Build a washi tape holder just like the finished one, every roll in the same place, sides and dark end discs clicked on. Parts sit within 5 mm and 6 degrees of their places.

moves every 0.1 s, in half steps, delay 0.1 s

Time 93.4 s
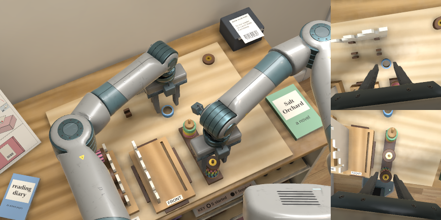C560 R522795372500600500590501543055e590725423 L488806427500600500590500543055e438728360

R499452530
R501448564e548462500
R504462599
R504482621
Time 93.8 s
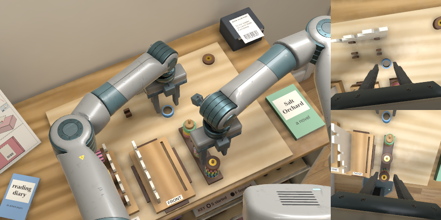C560 R522788377499600500590500543055e593720423 L488806427500600500590500543055e438728360

R505500631
R505510633
R505514633
R503518633e522514498
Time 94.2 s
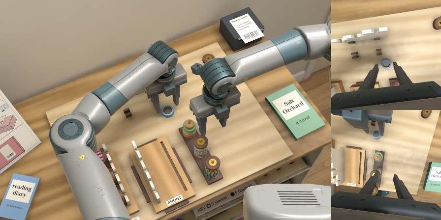C560 R523787400500600499590501543055e605720423 L488806427500600500590500543055e437728360

R503524633e512514499
R503528631e500516500
R505530631e494518501
R505530631e482518502
